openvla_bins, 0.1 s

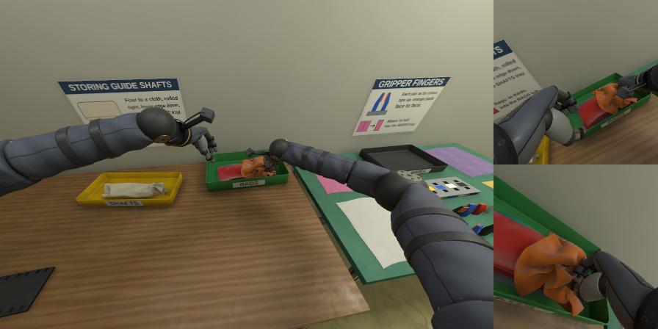R 95 26 753, 0 74 67, -1 -67 74, 0, tips 16 46 121, 20 59 125, 4 58 124, -13 57 122, -28 58 110. L -114 -35 547, 33 64 69, 6 72 -70, 34, tips 15 -22 124, 21 -71 125, 4 -71 125, -12 -72 122, -28 -74 109. Base. Head -3 38. Camera 1380, 0 -79 -61

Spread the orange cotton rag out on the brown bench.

128 127 127 128 128 128 0 128 129 127 128 128 128 128 128 128 128 128 128 128 127 128 128 128 128 128 128 128 90 128 128 128 128 128 128 128 128 128 128 128 128 128 128 128 128 128 128 128 128
